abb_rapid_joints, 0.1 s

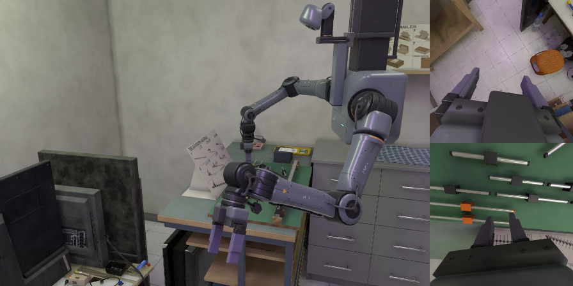R joints 90 67 -121 84 -60 3 106, 443 -511 94, -1 0 -100, -4 100 0, 34. L joints 21 29 16 90 10 -98 -3, 524 622 243, 21 42 -88, 53 -81 -26, 94. Torso joints 536. Base. Camera 473 1400 769, 8 -96 -28, -100 -8 -2
T_ROB_R: MoveAbsJ [89.9,66.5,-120.6,83.7,-59.7,3.5,105.7], vmax, fine, tool0;
T_ROB_R: g_MoveTo 34.0;
T_ROB_L: MoveAbsJ [21.2,29.0,16.5,90.0,10.0,-98.2,-3.1], vmax, fine, tool0;
T_ROB_L: g_MoveTo 94.0;
Set_torso [535.9];
Set_base [0.0,0.0,0.0];

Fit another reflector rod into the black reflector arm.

T_ROB_R: MoveAbsJ [86.5,62.8,-121.4,68.0,-56.9,10.6,106.2], vmax, fine, tool0;
T_ROB_L: MoveAbsJ [21.1,28.9,16.5,89.9,10.0,-98.0,-3.1], vmax, fine, tool0;
Set_torso [537.4];
